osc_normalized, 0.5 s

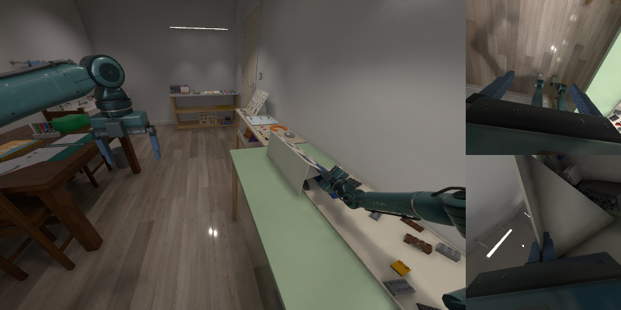R 642 -529 141, 100 1 0, -1 54 -84, 3. L 533 183 345, 0 0 -100, 0 -100 0, 110. Base. Camera 118 -17 568, 85 -16 -51, -19 -98 0

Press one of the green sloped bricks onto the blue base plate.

[0.001, 0.292, 0.143, -0.502, -0.013, -0.002, 0.99, 0.000, 0.000, 0.000, 0.000, 0.000, 0.000, -1.00, 0.000, 0.000, 0.000]
